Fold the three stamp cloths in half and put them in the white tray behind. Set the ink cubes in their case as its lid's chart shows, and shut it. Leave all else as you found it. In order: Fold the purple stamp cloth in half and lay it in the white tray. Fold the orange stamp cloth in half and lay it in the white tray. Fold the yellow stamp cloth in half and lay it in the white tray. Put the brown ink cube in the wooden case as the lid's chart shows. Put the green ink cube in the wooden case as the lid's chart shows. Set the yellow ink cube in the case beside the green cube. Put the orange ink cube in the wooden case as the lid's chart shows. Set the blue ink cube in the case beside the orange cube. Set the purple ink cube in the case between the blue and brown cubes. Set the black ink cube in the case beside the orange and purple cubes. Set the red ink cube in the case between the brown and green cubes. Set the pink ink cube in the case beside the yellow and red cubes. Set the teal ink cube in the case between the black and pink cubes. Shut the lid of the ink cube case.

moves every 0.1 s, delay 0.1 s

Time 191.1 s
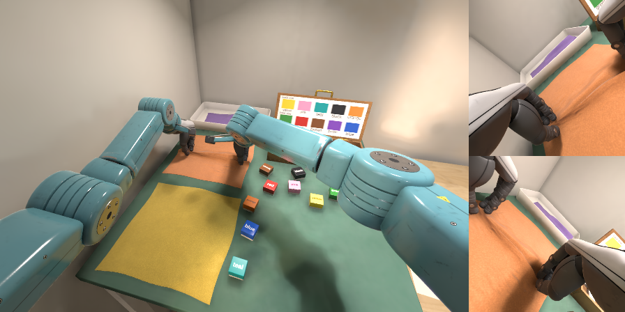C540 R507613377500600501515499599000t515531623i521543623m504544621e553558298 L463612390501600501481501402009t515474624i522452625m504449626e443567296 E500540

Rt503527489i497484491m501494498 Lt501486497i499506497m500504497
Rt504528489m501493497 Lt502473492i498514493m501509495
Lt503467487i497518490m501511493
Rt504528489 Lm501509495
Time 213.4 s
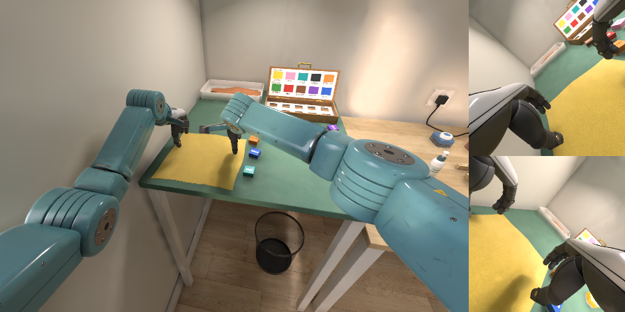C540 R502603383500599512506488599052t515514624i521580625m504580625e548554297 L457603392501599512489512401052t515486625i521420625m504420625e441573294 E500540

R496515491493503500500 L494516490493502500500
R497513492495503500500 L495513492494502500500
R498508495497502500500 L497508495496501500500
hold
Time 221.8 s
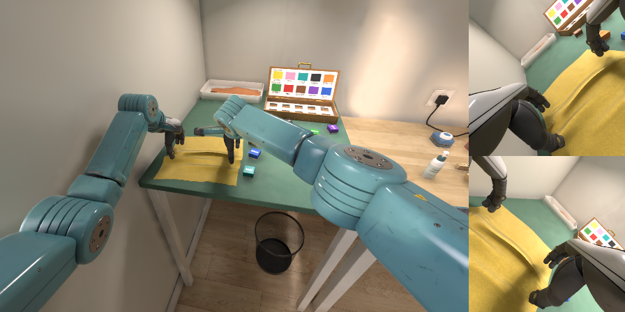C540 R500608380500600501511499599060t515509624i521584625m504584625e541555296 L454608385500600500485500401060t515491625i521416626m504416625e438576292 E500540

L499500499
L499500498
hold
hold
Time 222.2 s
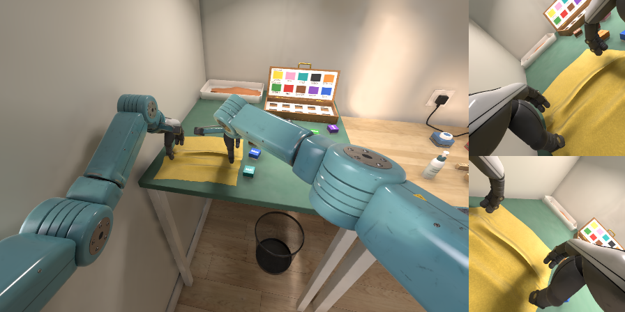C540 R500608380500600501511499599060t515509624i521584625m504584625e541554296 L453608384500600500485500401060t515491625i521416626m504416625e438576292 E500540

hold
R500504500500499500500 L501504500500499500500
R500507500499499500500 L501507500500498500500
R500509499499499500500 L501511499500498500500
R499509499499499500500 L501513498500498500500
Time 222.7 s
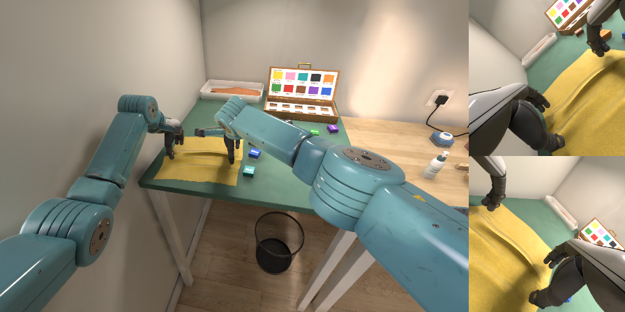C540 R500609380500600501511499599060t515509624i521584625m504584625e540555296 L453608385500600501487501401060t515491625i521416626m504416625e438577292 E500540

R500500500500500500500 L500500500500500500500
hold
hold
hold
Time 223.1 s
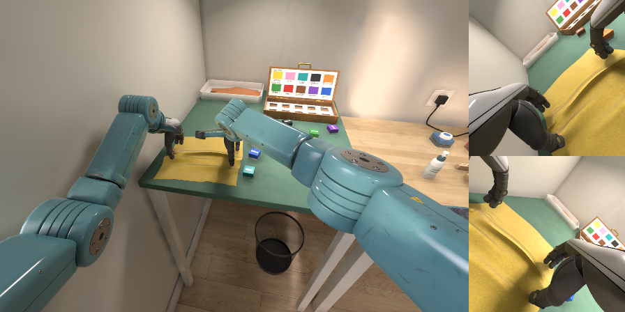C540 R500610380500600501510499599060t515509624i521584625m504584625e540556296 L453608385500600502488502401060t515491625i521416626m504416625e438577292 E500540

hold
L500500500
L501496501
L501493501
L502491501
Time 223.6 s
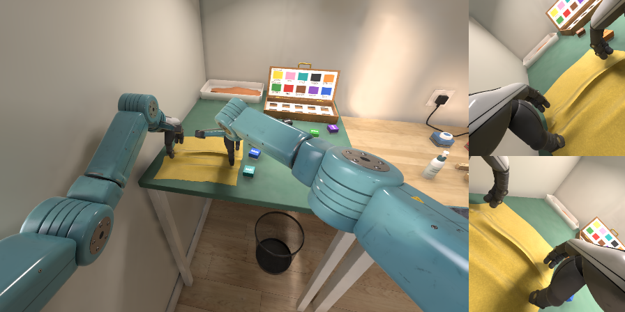C540 R500610380500600500510500599060t515509624i521584625m504584625e541556295 L453607385500600501488501401060t515491625i521416626m504416625e438576292 E500540

L501494500
R500500500
L500501500
hold
Rt500502500i500499500m500499500 L500500500t500498500i500501500m500501500
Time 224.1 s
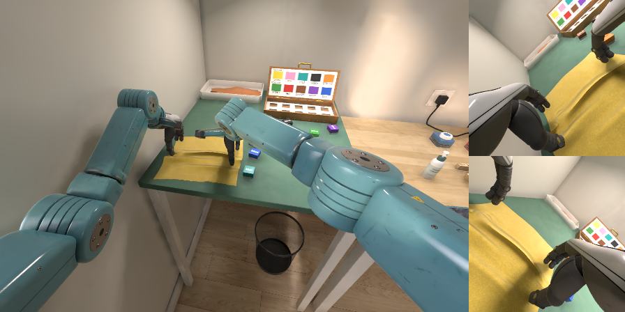C540 R500610380500600500510500599060t515509624i521584625m504584625e540555296 L454605385500600501488501401060t515491625i521416626m504416625e438575293 E500540

Rt500506500i500495500m500495500 Lt500494500i500505500m500505500
hold
Rt500505500i500495500m500495500 Lt500495500i500505500m500505500
Rt500504500i500495500m500495500 Lt500496500i500505500m500505500
Rt500504500i500495500m500495500 Lt500496500i500505500m500505500
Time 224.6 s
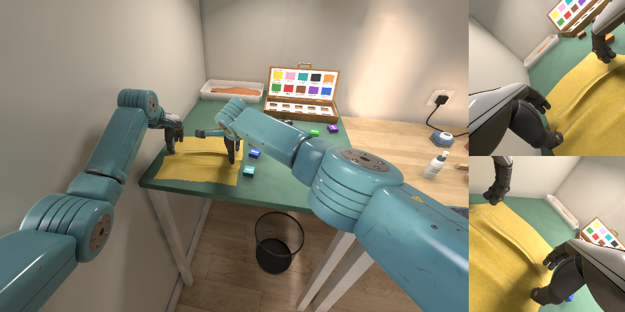C540 R500610380500600500510500599049t515515625i521578625m504579625e540555296 L454605386500600501488501401049t515485625i521421626m504421625e438575293 E500540

Rt500504500i500495500m500495500 Lt500496500i500505500m500505500
Rt500504500i500495500m500495500 Lt500496500i500506500m500505500
Rt500504500i500495500m500495500 Lt500496500i500506500m500505500
Rt500504500i500495500m500495500 Lt500496500i500506500m500505500
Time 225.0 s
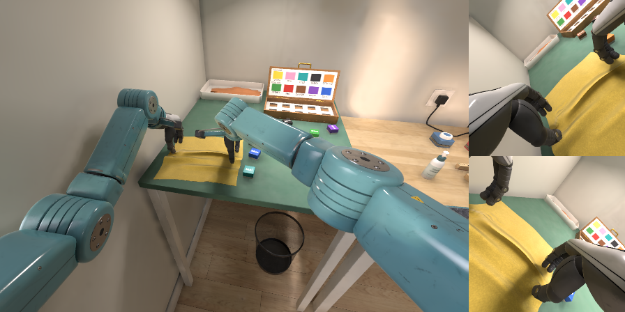C540 R500610380500600500510500599037t515520625i521572626m504572625e540555296 L454605386500600501488501401037t515480625i521428626m504428625e438575293 E500540

Rt500505500i500495500m500495500 Lt500495500i500506500m500505500
Rt500505500i500494500m500495500 Lt500495500i500506500m500505500
Rt500505500i500494500m500495500 Lt500495500i500506500m500505500
Rt500505500i500494500m500495500 Lt500495500i500506500m500505500
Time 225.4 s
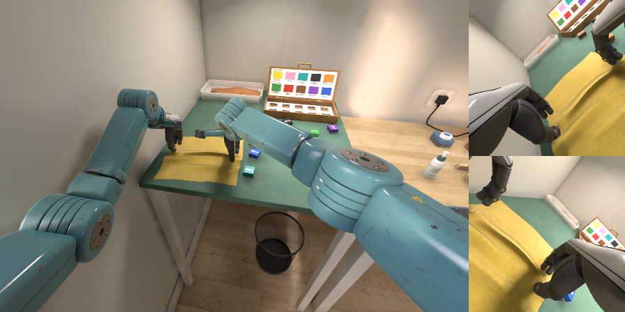C540 R500610380500600500510500599026t515525625i521565626m504566625e540555296 L454605386500600501488501401025t515475625i521436626m504434625e438575293 E500540

Rt500505500i500494500m500495500 Lt500495500i500506500m500505500
Rt500505500i500494500m500495500 Lt500495500i500506500m500505500
Rt500505500i500494500m500495500 Lt500495500i500507500m500505500
Rt500505500i500494500m500495500 Lt500495500i500507500m500505500
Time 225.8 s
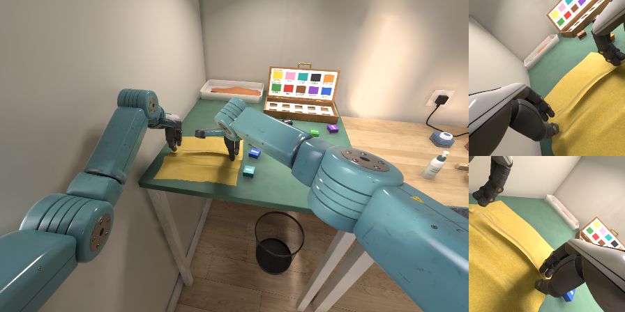C540 R500610380500600500510500599015t515530625i521559626m504560625e540555296 L454605386500600501488501401014t515470625i521442626m504439625e438575293 E500540

Rt500505500i500494500m500494500 Lt500494500i500506499m500505500
Rt500506500i500493499m500494500 Lt500494500m500505500
Rt500506500i500493499m500494500 Lt500494500m500505500
Rt500506500m500494500 Lt499494500m500504500
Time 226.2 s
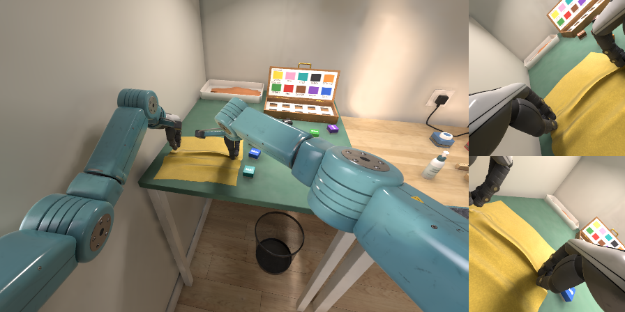C540 R500610380500600500510500599000t515537625i521550626m504553626e540555296 L454605386500600501488501401000t516462625i521450625m504446625e438575293 E500540

Rt500506500m500495500 Lt500494498i500503499m500502499
Rt500508499 Lt501484493i499510496m500505497
Rt500508499m500498499 Lt502485494
Rt501509497i499494498m500497498 Lt501495498i499504498m500501500
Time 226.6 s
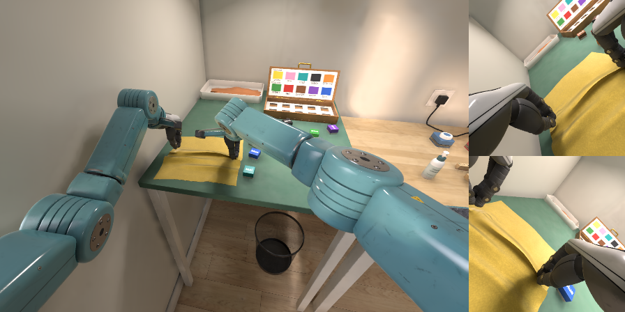C540 R500610380500600500510500599000t515540626i522549625m504548626e540555296 L454605386500600501488501401000t515457624i522450625m504450624e438575293 E500540

Rt502519492i498488495m501493496 Lt501498500i499503499m500499501
Rt504532486i497481490m501490494 Lt501499499i500502499
Rt505536482i496478488m501489493
Rt505535483
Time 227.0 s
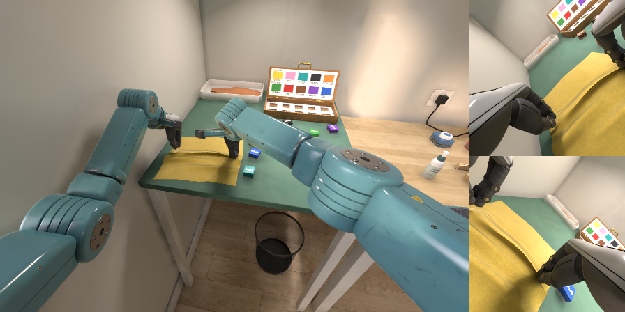C540 R500610380500600500510500599000t514543625i522548625m505546625e540555296 L454605386500600501488501401000t515459624i522449625m504450625e438575293 E500540

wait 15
Lt501497500
hold
Lt501496500i499503500
Rt504527487i497483491m500494496 Lt501499500i499500501m500497501
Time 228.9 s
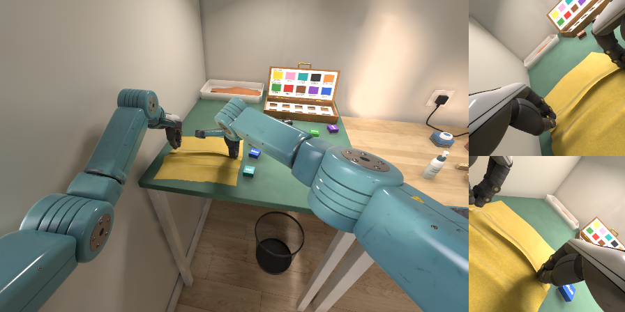C540 R500610380500600500510500599000t514545624i522548625m505546625e540555295 L454605386500600501488501401000t515459624i522449625m504450625e438575293 E500540

Rt502503497i499504500m499511500 L500501500t500513501i500487502m500487502
Rt502480501i501525502m499531501 Lt500525501i501474501m500477501
Rt502466501i500530501m499530501 L500502499t500529500i500472500m500474500
Rt501470501i500527499m501520500 L500502499t500521499i499480498m500483499
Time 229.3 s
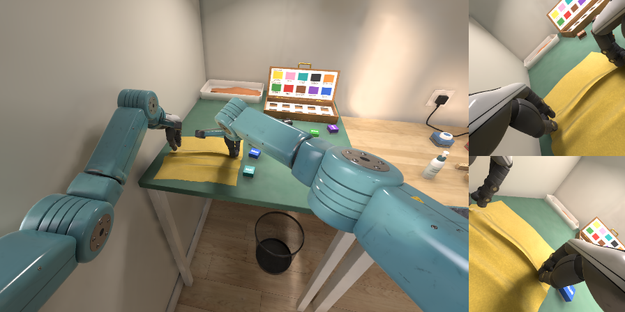C540 R500610380500600500510500599000t514545624i522553626m503552625e540555295 L454605386500600501488501401007t515465625i521444627m504442626e438575293 E500540

Rt500480499i499515498m501513499 L500503499i499488498m500487499
Ri499507499
L500502500i500497499
L500502500
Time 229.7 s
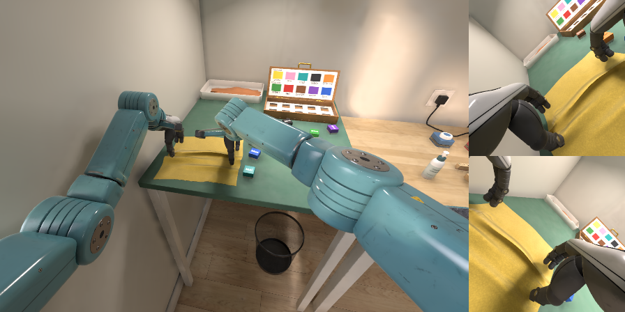C540 R500610380500600500510500599057t515511625i521583625m504583625e540555295 L454606385500600501488501401058t515490624i521417626m504417625e438576292 E500540

R500499499 L500503499
L500503499
R500500500 L500502499
R500500500500501500500 L500502499
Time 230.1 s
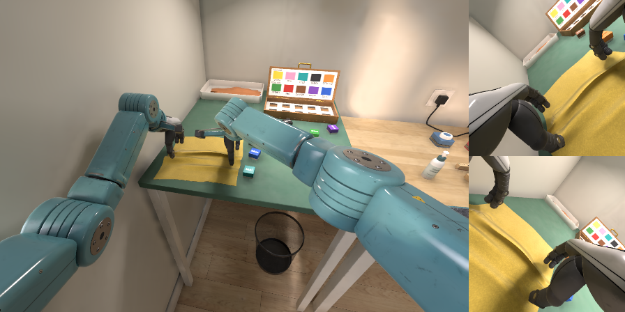C540 R500610379500600500510500599060t515510624i521584625m504585625e541556296 L454607385500600501488501401060t515491624i521416625m504415625e438576292 E500540

L500503499
R499500500 L500505499
L500506498
L500506498
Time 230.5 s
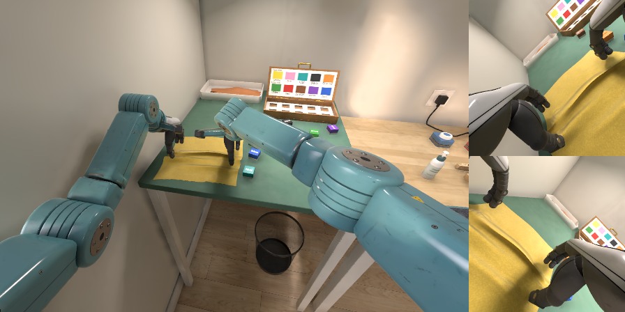C540 R500610380500600500511500599060t515510624i521584625m504585625e540555295 L453607385500600502488502401060t515491624i521416625m504415625e438577292 E500540

L500508497
hold
R499500500 L499500500500500500500
hold
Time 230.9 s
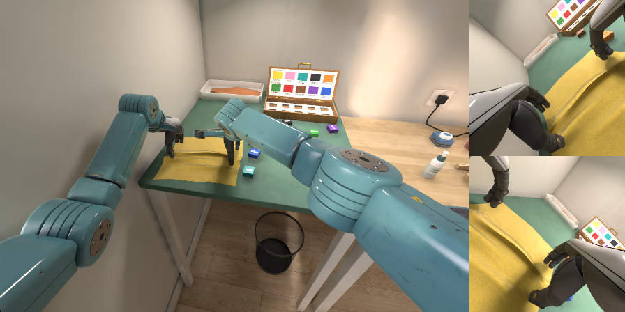C540 R500610380500600500511500599060t515510624i521584625m504585625e540556295 L453607385500600502488502401060t515491624i521416625m504415625e438577292 E500540

hold
hold
hold
L500498500
L501495501
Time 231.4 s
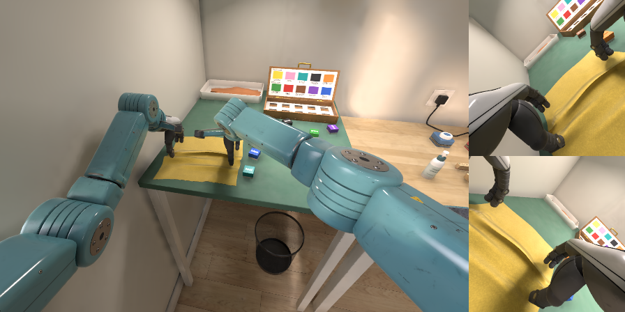C540 R500610380500600500511500599060t515510624i521584625m504585625e540555295 L453606385500600503488503401060t515491624i521416625m504415625e438577292 E500540

L501492501
L502492500
hold
hold
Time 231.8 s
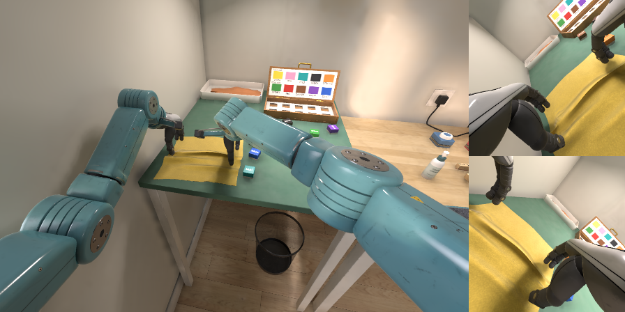C540 R500610380500600501511499599060t515510624i521584625m504585625e540555295 L454604386500600502488502401060t515491624i521416625m504415625e438575292 E500540

hold
hold
R501500499500497500500 L498502499499503500500
R501499499500495500500 L497505499498506499500
R501499500500496500500 L498506499499505499500
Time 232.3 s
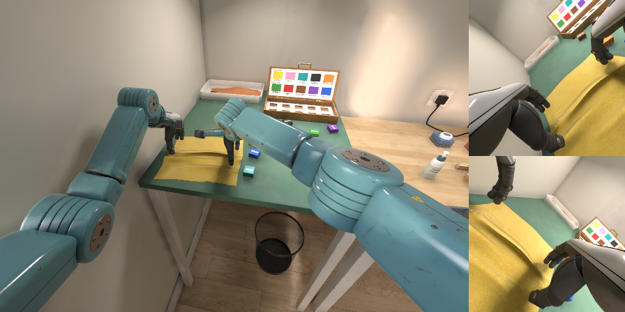C540 R500610379500600501509499600060t515510624i521584625m504585625e541556296 L454604385500600502486502401060t515491624i521416625m504415625e438575293 E500540

R500500500 L499507498
L499508498500501500500
L500509498
L500508499
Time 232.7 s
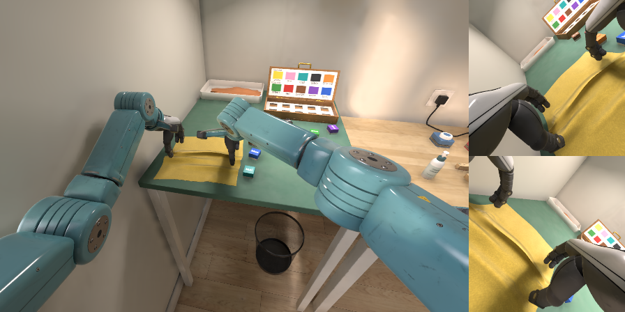C540 R500610379500600501506499600060t515510624i521584625m504585625e543556296 L453607385500600501481501402060t515491624i521416625m504415625e437576292 E500540

L500507499500501500500
hold
hold
hold
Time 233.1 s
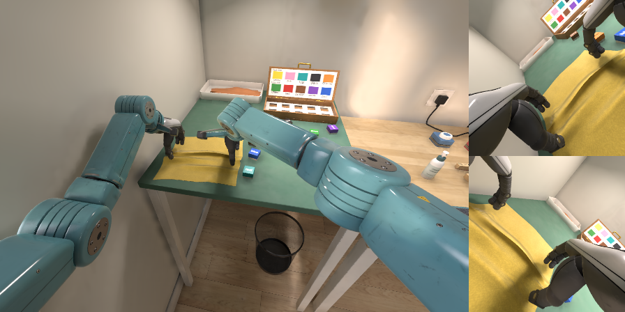C540 R500610379500600501506499600060t515510624i521584625m504585625e543556296 L453608385500600502480502402060t515491624i521416625m504415625e437577292 E500540

hold
L499506497
R498498500
R499500500 L499501500500500500500
hold
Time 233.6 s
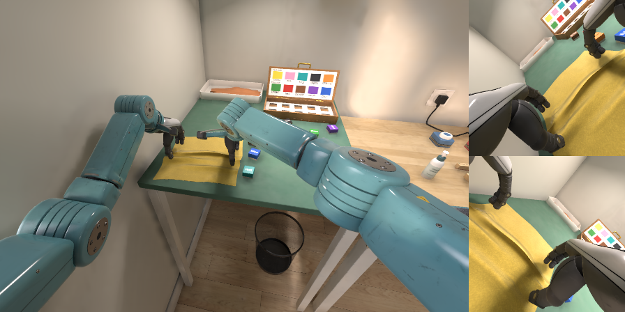C540 R500610379500600501506499600060t515510624i521584625m504585625e543556296 L453608385500600502480502402060t515491624i521416625m504415625e436577292 E500540

hold
hold
hold
L500498500500500500500
L500495501
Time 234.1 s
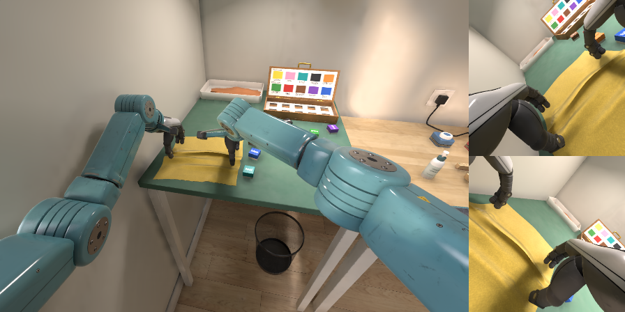C540 R500610379500600501506499600060t515510624i521584625m504585625e543556296 L453607385500600502480502402060t515491624i521416625m504415625e437576292 E500540

L501492501
L502492501
hold
hold
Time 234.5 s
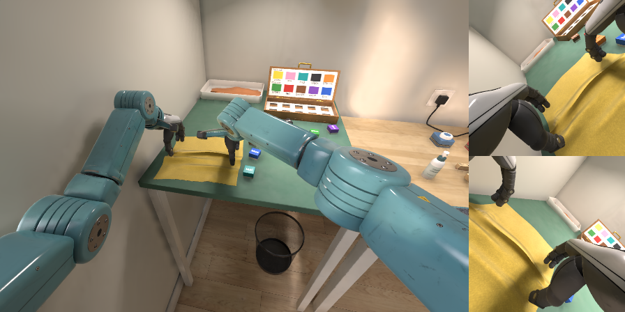C540 R500610379500600501506499600060t515510624i521584625m504585625e543556296 L454605385500600502480502402060t515491624i521416625m504415625e437575292 E500540

hold
hold
L500500500 E502500
E518502
E545504
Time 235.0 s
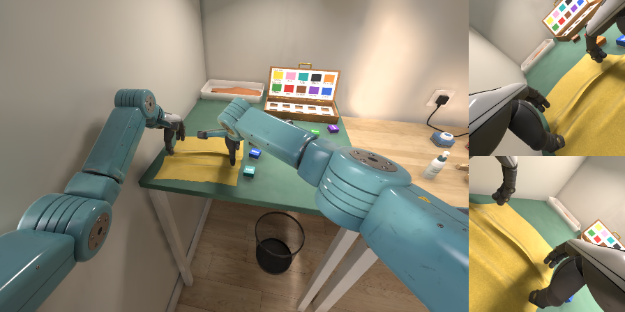C540 R501610379500600501507499600060t515510624i521584625m504585625e544556296 L455604386500600502479502402060t515491624i521416625m504415625e438575293 E500540

E578507
E608509
E631511
E642512
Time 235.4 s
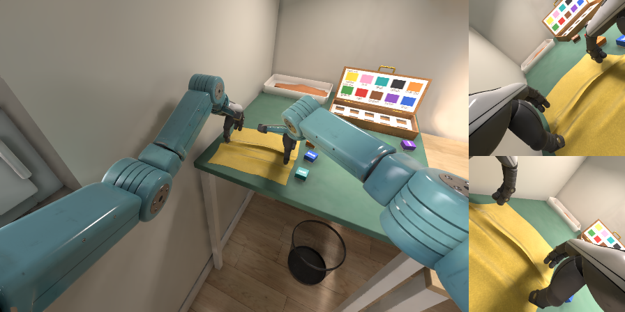C542 R554609370500600501540499591060t515510624i521584625m504585625e565555277 L512604392501600502447502415060t515491624i521416625m504415625e465574311 E520542

E641512
E629511
E605509
E572507
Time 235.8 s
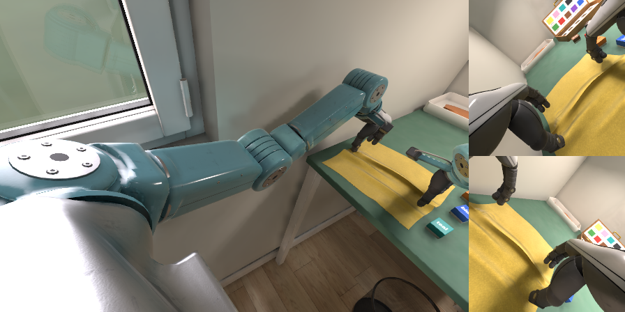C545 R626608315501600500585499552060t515510624i521584625m504585625e583554232 L604602357502600501408502460060t515491624i521416625m504415625e519573317 E555545

hold
hold
hold
hold
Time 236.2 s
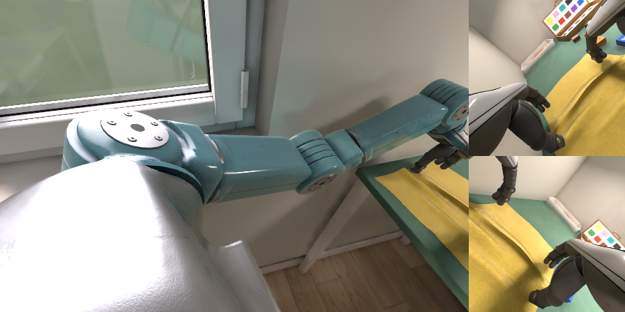C546 R640608291501600500593499536060t515510624i521584625m504585625e582554217 L627602336502600501403502478060t515491624i521416625m504415625e535572312 E566546

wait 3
R501500498 L502500498 B500500501
R504500495500501500500 L506500495500501500500 B498499505
R508500491500502500500 L511500492500502500500 B497499510
R509500487500503500500 L514499489500503500500 B496498514
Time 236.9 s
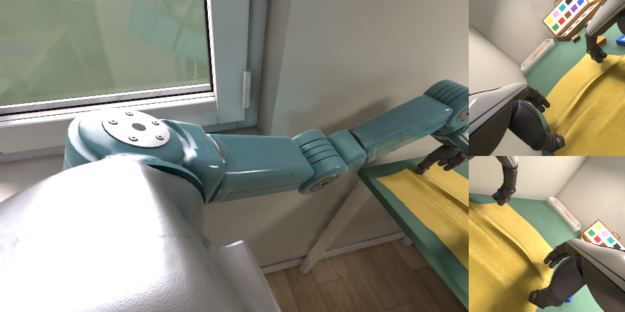C546 R641607290501600500594499535060t515510624i521584625m504585625e583554216 L628602335502600501402502478060t515491624i521416625m504415625e536571312 E566546

R510500487500503500500 L515500489500503500500 B495498515
R509501488500503500500 L513500489500503500500 B496498513
R506500493 L508500493 B498499508
L504500497
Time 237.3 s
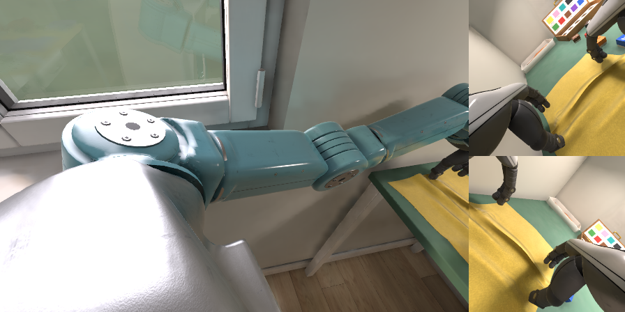C546 R645607284501600500595499531060t515510624i521584625m504585625e585554213 L634602330502600501402502483060t515491624i521416625m504415625e541565309 E566546

hold
hold
hold
hold
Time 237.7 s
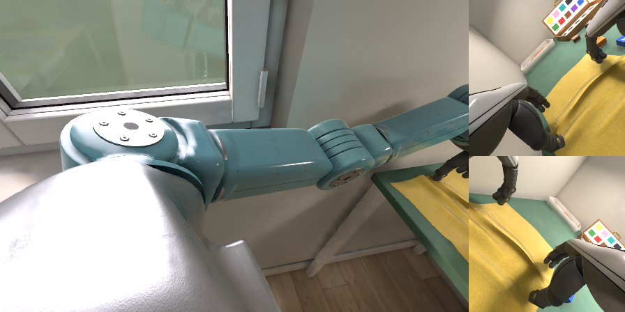C546 R646608284501600500595499531060t515510624i521584625m504585625e585554213 L635602329502600501401502483060t515491624i521416625m504415625e541563308 E566546

L500500500
E490499
E467497
E435494
E403491
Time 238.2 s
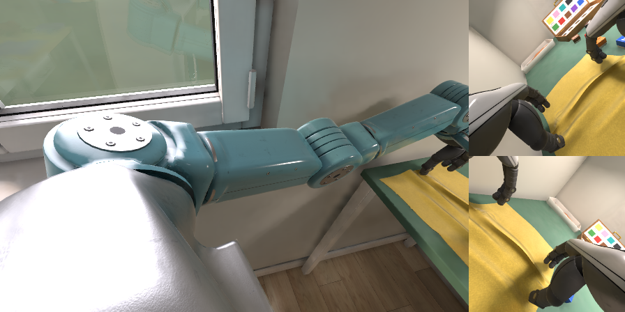C545 R641608295501600500592499538060t515510624i521584625m504585625e586555219 L627602339502600501403502475060t515491624i521416625m504415625e535564311 E561545

E377489
E362488
E357488
E365488
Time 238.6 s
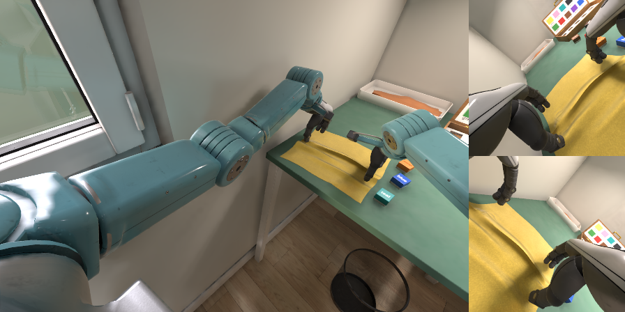C543 R587609356501600500560499580060t515510624i521584625m504585625e578556263 L552603387501600502429502430060t515491624i521416625m504415625e487565316 E531543

E384490
E414493
E449496
hold
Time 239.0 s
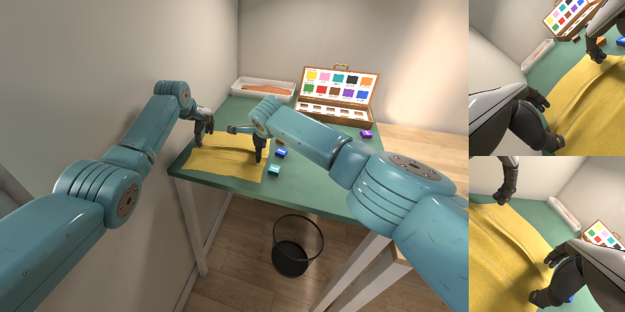C540 R517610381500600501516499599060t515510624i521584625m504585625e552557295 L471604392500600502470502405060t515491624i521416625m504415625e447566299 E503540

hold
hold
hold
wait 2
L500504499
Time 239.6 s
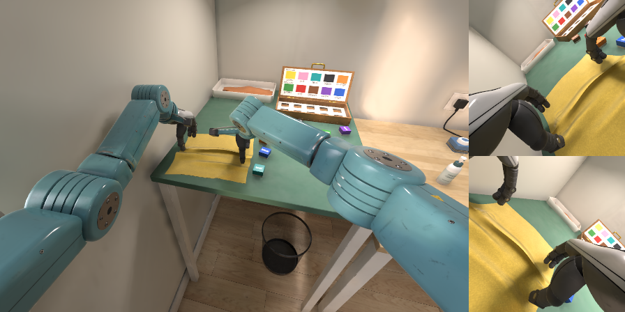C540 R509610382500600501511499599060t515510624i521584625m504585625e549557297 L463604390500600502475502403060t515491624i521416625m504415625e443566296 E500540

R500501500500501500500 L499508498500499500500
R499501500500502500500 L498511498499498500500
R499501500500502500500e497496500 L499511498499498500500
R499501500e498496500 L500511498499498500500
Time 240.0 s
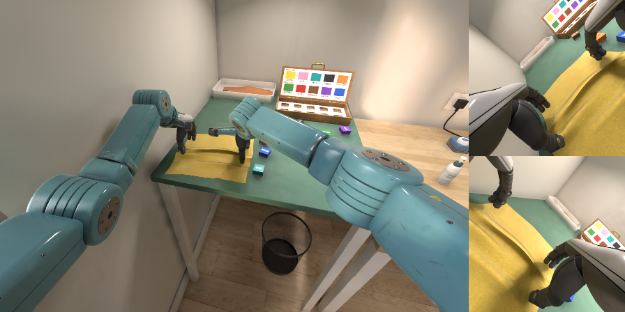C540 R509610381500600501513499599060t515510624i521584625m504585625e548557297 L462607389500600501477501403060t515491624i521416625m504415625e443568296 E500540

R500501501500502500500 L500509498
L499506499
hold
hold
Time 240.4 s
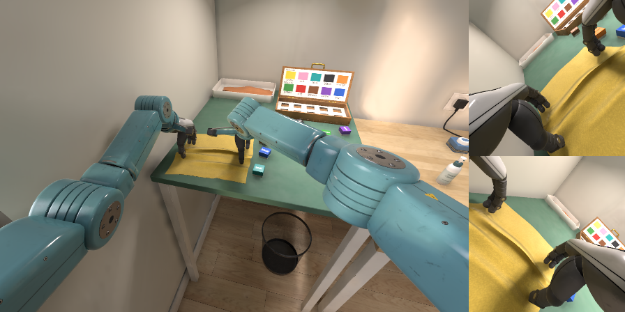C540 R508611382500600501515499599060t515510624i521584625m504585625e546556297 L462611389500600501478501402060t515491624i521416625m504415625e443569295 E500540

hold
hold
hold
R501501500
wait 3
R500502499 L500502500
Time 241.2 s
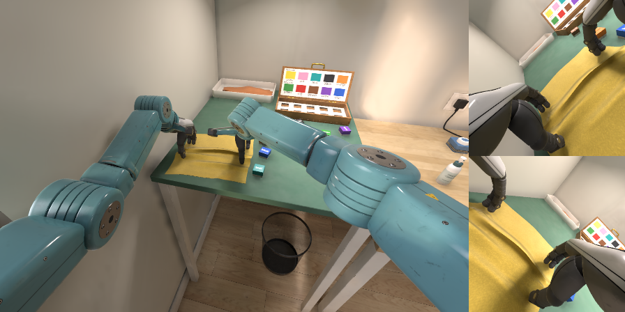C540 R509611382500600501515499599060t515510624i521584625m504585625e547556297 L462611389500600501478501402060t515491624i521416625m504415625e443569295 E500540

R500504499501500500500 L500504500
R500505500 L500505500
R500505500 L500505500
hold
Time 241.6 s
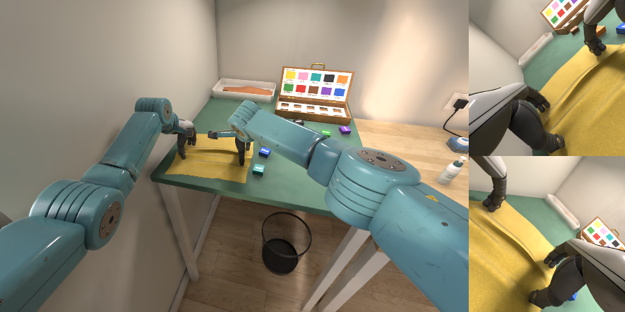C540 R509612382500600501515499599061t515509624i521584625m504585625e547557297 L462612389500600501478501402060t515491624i521416625m504415625e443570295 E500540

hold
hold
Rt500506500i500495500m500495500 L500502500t500494500i500505500m500505500
hold
Ri500495500m500495500 Li500505500
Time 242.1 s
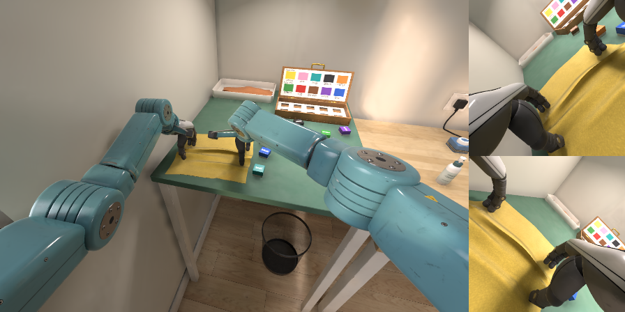C540 R509612382500600501515499599057t515510624i521582626m504582625e547557297 L462612389500600501478501402057t515489624i521418625m504416625e443570295 E500540

Ri500495500m500495500 Lt500495500i500505500m500505500
Rt500505500i500495500m500495500 Li500505500m500505500
Rt500501500i500495500m500495500 Li500505500m500505500
Ri500495500m500495500 Lt501496500i500505500m500505500
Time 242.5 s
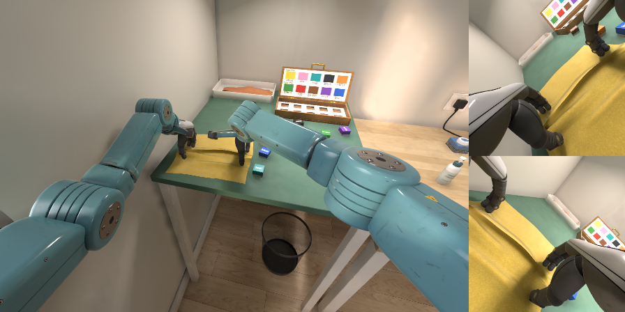C540 R509612382500600501515499599050t515511624i521576626m504577625e547557297 L462612389500600501478501402049t515486624i521424626m504421625e443570295 E500540

Ri500495500m500495500 Lt501495500i500505500m500505500
Ri500494500m500495500 Li500505500m500505500
Ri500494500m500495500 Lt500495500i500506500m500505500
Ri500494500m500495500 L500502500499499500500t500495500i500506500m500506500
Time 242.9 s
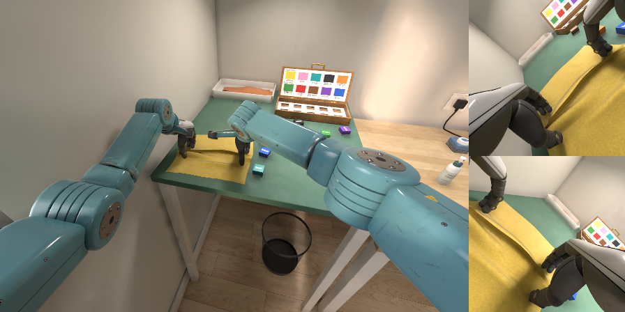C540 R509612382500600501515499599045t515510624i521570626m504571625e547557297 L462612389500600501478501402042t515484625i521430626m504424626e443570295 E500540

Ri500494500m500495500 Lt500495500i500506500
Ri500493499m500495500 Lt500495500i500506500m500506500
Ri500492499m500495500 Lt500495500i500506500m500506500
R500503500i500497499m500495500 Lt500494500i500506500m500506500
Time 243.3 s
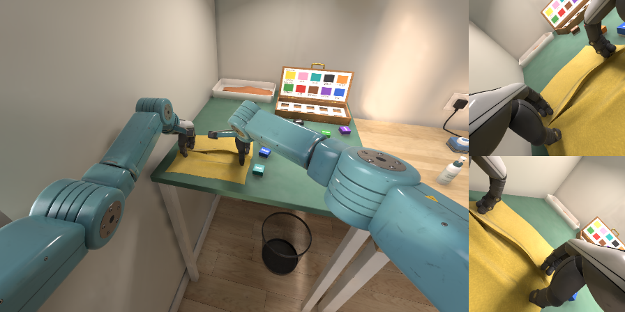C540 R509612382500600502515498599041t515510624i521566626m504565625e547557297 L462612389500600501479501402033t515479625i521436626m504428626e443569295 E500540

Rm500495500 Lt500494500i500506500m500507500
Rm500495500 Lt500494499i500507499m500507499
Rm500494499 Lt500494500i500507500m500507499
Rm500496499 Lt500495500i500506500m500501499
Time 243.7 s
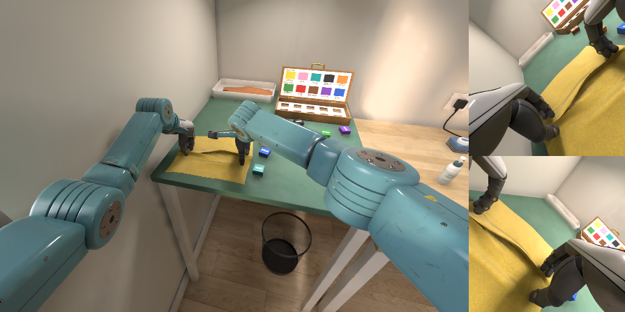C540 R509612382500600501515499599037t515510624i521563625m504560626e547557297 L462612389500600501479501402017t515472624i521445626m504434626e444569295 E500540

Rt501517499i500493498m500496498 Lt500496500i500506499
Rt502529495i499485495m500494497 Lt500495500i500507498
Rt503538491i499480493m501491496 Lt500494500
Rt503531491i499484494m501490497 Lt500494500
